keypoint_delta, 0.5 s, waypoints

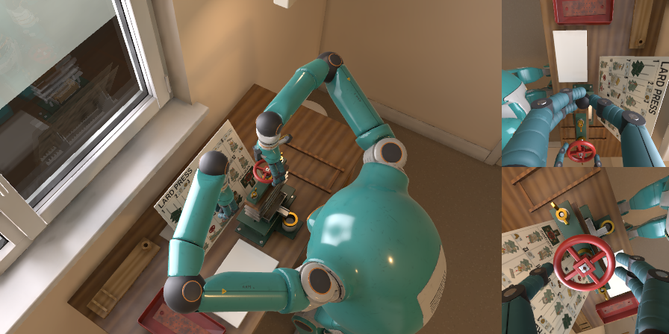R 39 1198 771, 0 100 1, 56 0 -83, 91, tips 0 -56 145, 12 52 146, -12 52 147. L -100 1127 587, 0 100 0, -81 0 59, 9, tips 0 13 145, 12 -7 145, -12 -18 147. Base. Camera 1511, -1 84 55, 100 1 0

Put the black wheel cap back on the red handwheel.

R516464531492500507506498487t500495500i500507500m500508500 L572494596509501499490501504t500487495i500503498m500518493 B500500500
